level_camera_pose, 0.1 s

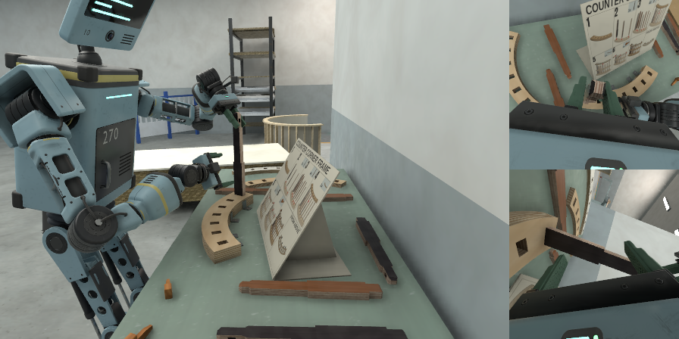R -117 323 1149, 53 15 83, -38 -84 39, 100. L -59 163 1180, 54 74 -40, -59 -1 -81, 28. Base. Camera 471, -1 27 96, 100 2 0
R471581537553515583462416539100 L485541545554574460441499419028 B500500500

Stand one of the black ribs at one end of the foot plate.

R471580537553515583462416539100 L485541545553574460441499419044
